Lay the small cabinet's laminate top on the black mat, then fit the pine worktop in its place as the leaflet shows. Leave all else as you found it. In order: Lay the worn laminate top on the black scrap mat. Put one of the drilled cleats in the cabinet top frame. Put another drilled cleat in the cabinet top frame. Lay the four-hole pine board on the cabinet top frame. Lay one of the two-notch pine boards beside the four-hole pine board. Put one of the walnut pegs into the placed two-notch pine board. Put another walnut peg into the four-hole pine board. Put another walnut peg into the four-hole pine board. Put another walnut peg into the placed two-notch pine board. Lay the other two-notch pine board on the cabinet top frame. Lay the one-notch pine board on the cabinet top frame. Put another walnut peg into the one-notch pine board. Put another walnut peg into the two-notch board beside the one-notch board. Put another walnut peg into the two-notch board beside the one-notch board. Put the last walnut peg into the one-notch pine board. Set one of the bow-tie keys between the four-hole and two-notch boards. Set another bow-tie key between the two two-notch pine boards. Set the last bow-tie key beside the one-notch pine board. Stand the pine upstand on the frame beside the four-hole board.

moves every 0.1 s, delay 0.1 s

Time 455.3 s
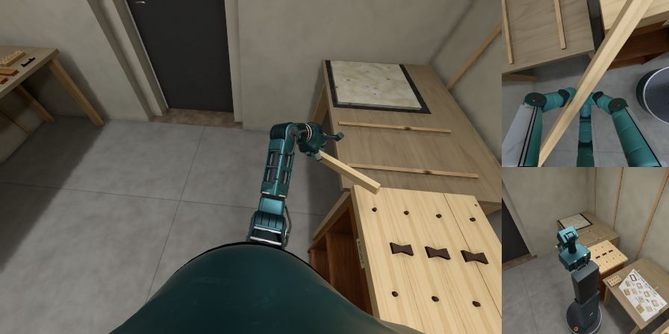C555 R560653373542590510435538434009t500475652i505503652m494503650e511631295

R487496532496489515500
R487496531496490515500
R488496529497490513500
R489497526497491512500
R491497518498493509500
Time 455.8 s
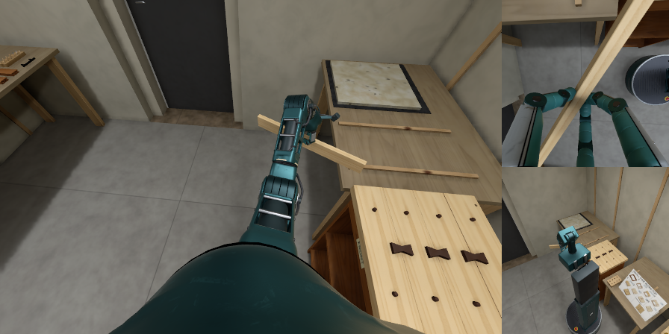C555 R552652390514599507443514419009t500475652i505503652m494503650e517614310

R494497511500495505500
R497498506501497503500
R499498503501499502500
R499499501500500501500
hold
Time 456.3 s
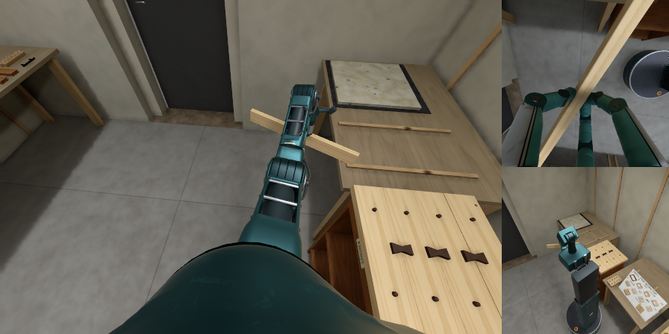C555 R549651397503600506449507414009t500475652i505503652m494503650e520605315

R500499500
hold
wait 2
R500499499
hold
hold
